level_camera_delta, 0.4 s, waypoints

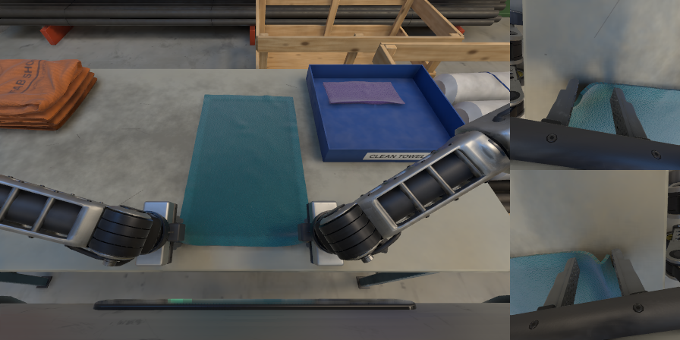R 128 495 146, 0 96 27, 1 27 -96, 42. L -181 494 146, 0 96 28, 0 -28 96, 42. Base. Head 0 57. Camera 1339, 0 84 54, 100 0 0

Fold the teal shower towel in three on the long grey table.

R498473477466500500500 L500474477465499499500 B500500500 E500500
